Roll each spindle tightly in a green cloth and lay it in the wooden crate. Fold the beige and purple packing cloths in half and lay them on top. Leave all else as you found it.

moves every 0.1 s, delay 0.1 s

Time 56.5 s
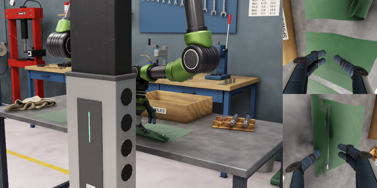C510 R509600631529590533553456572042t500469645i512529646m488529646e552521559 L470591677520594528443534425020t500519646i512481647m488482646e424512604

R498505501485500514500
R499506501485500513500
R499505501487500511500
R500503501490500509500
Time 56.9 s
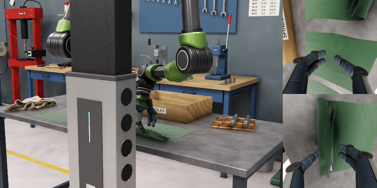C510 R508602631514597518558477578042t500469645i512529646m488529646e547522560 L470591677520594528443534425020t500519646i512481647m488482646e424512604

R500502501492500507500
R500501501495500505500
hold
hold
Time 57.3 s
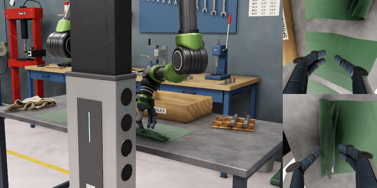C510 R507603631507599509560489579042t500469645i512529646m488529646e543523562 L470591677520594528443534425020t500519646i512481647m488482646e424512604

hold
R502501499501500501500t500496500i500505500m500505500 L503501496498500498500t500504500i500496500m500496500
R504501498501500502500t500487500i500513500m500513500 L506503491496501497500t500512500i500488500m500487500
R507502496502499504500t500487500i500514500m500514500 L511506484494502495500t500520500i500480500m500479500
R509503495503499506500m500510500 L514508479492503494500t500521500i500479500m500478500
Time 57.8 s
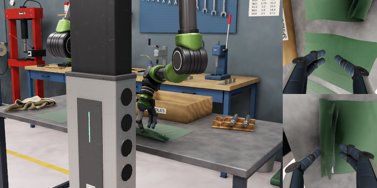C510 R508603631505599509560490579050t500465646i512533646m488533647e543523562 L471592676522594526443534425027t500523646i512478647m488479647e424512604

R510503494505499507500i500505500 L517509473490504492500m500485500
R511503494506499508500 L518509469488505491500
R511502493506499508500 L519508466487505491500
R511501492506498508500 L519507465486505491500
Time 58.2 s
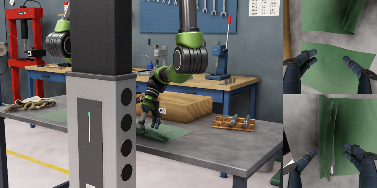C510 R511604630498599513560491580069t500456645i512543646m488542647e543522556 L476595668530594516443531424067t500543646i512458647m488458647e422512606

R510500492507499507500 L518506465486504491500
R508500492508499507500 L518505465486504491500
R508499491508499507500 L520505466487504492500
R507498491508499507500 L522506468489503493500
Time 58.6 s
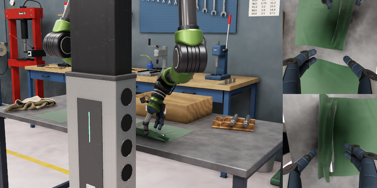C510 R514604627489597521559490580069t500456645i512543646m488542647e541520549 L483597656539592500442525422069t500544646i512457647m488457647e419512608

R506497491508499507500 L524507472492502496500
R505497491508499506500 L525508474494501498500
R504496492508499506500 L523508476496500500500
R503496493507499505500 L520508477497500501500
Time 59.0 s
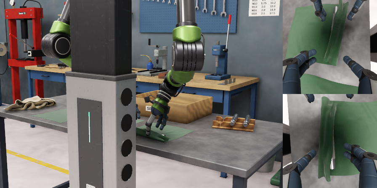C510 R515603625482594528559488580069t500456645i512543646m488543647e538518542 L489599647544589490441520422069t500544646i512457647m488457647e415513615

R503496494506500504500 L515506479497500502500
R502497495505500503500 L511504483
L506502489
hold
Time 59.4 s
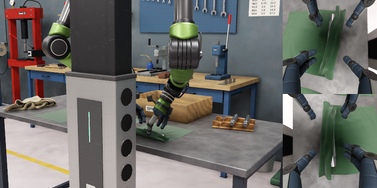C510 R516602623476590536560485579069t500456645i512543646m488543647e535516538 L496601639543589487441517421069t500544646i512457647m488457647e412515625

L501501498499500500500
R500500500
hold
hold
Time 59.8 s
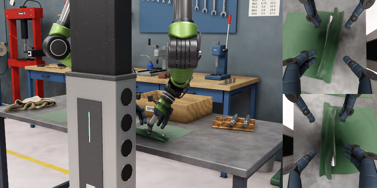C510 R517602622475590537560484579069t500456645i512543646m488543647e534515537 L497602638542589486441516421069t500544646i512457647m488457647e412515627

R500501500 L500501501
R500502500 L500502501
R500504500 L500504501
R501506501 L500505500
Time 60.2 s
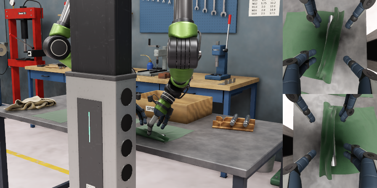C510 R517602622475590537560484579069t500456645i512543646m488543647e534515537 L497602638542589486441515421069t500544646i512457647m488457647e412515627

R501507501 L500507500
R501508501 L500508501
R501508501 L501508502
R501508502 L501508503
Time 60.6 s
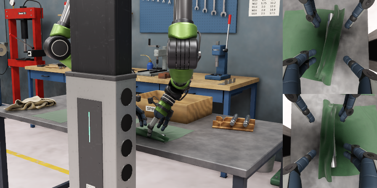C510 R517604623475590537560484579069t500456645i512543646m488543647e534516538 L497604638542589486441515421069t500544646i512457647m488457647e413515627

R502507503 L502507503
R503506504 L503506504
R505505506 L504504505
R505504506500499501500 L505503506
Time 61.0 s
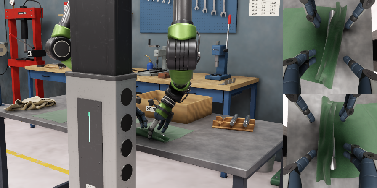C510 R518607624475590537560484579069t500456645i512543646m488543647e534516540 L497606639543589486441515421069t500544646i512457647m488457647e414516627

R505502507 L505502507
R505501507 L505501507
R505501507 L505501507
R506500507 L505500507
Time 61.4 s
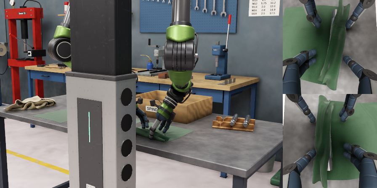C510 R519607626474589536559485579070t500456645i512543646m488543647e532518542 L499607641542589486441515421069t500544646i512457647m488457647e417517627

R506500507 L506500507
R505499507 L505499507
R504497506t500501500 L505497506
R503495505 L503495505
